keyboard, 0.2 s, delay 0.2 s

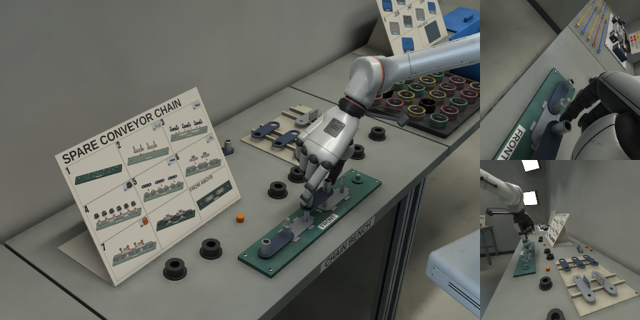R 213 878 1255, -15 98 12, -63 0 -78, 63, tips 21 9 177, 21 124 178, 9 64 89, -14 61 80, -31 59 72. Base. Camera 968, 2 54 84, 100 -3 0

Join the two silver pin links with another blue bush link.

> a1 f3 x15
